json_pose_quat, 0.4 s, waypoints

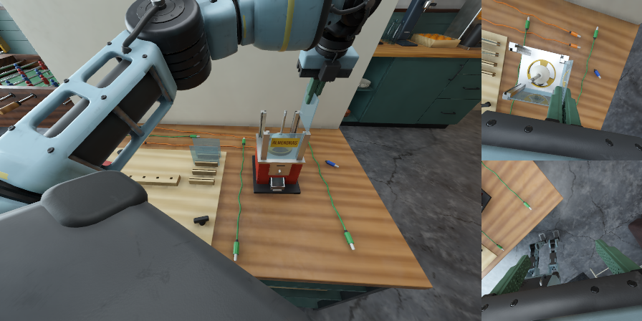R 378 -281 405, -1 1 -100, 0 -100 -1, 110. L 636 123 304, 17 11 -98, 52 -86 0, 2. Base. Head 32 45. Camera 154 43 520, 60 37 -71, 53 -85 0
{"right": {"position": [0.378, -0.281, 0.405], "rotation": [0.003, -1.000, -0.002, 0.004], "gripper": 0.110}, "left": {"position": [0.636, 0.123, 0.304], "rotation": [0.030, -0.958, -0.267, -0.098], "gripper": 0.002}, "base": [0.000, 0.000, 0.000], "head": [0.560, 0.789]}

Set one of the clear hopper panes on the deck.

{"left": {"position": [0.636, 0.122, 0.254], "gripper": 0.000}}
